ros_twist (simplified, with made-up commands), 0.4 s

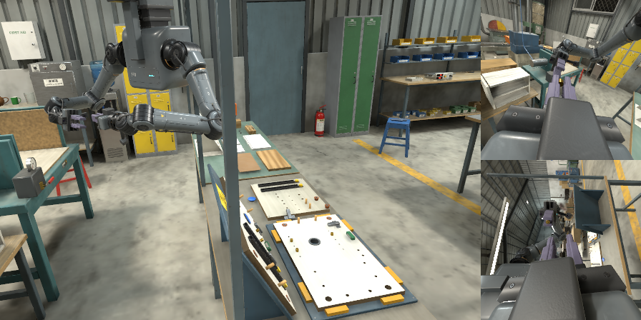R 380 -85 483, 0 100 0, 20 0 -98, 24. L 380 54 523, 0 -100 0, -100 0 3, 10. Base. Camera 1026 1281 821, -73 -57 -37, -60 80 -4

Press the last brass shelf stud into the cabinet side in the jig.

right_twist: {linear: {x: 0.000, y: 0.000, z: 0.000}, angular: {x: 0.00, y: 0.00, z: 0.00}}
right_gripper: {position: 0.024}
left_twist: {linear: {x: 0.000, y: 0.000, z: 0.000}, angular: {x: 0.00, y: 0.00, z: 0.00}}
left_gripper: {position: 0.000}
cmd_vel: {linear: {x: -0.067, y: 0.087}, angular: {z: 0.007}}
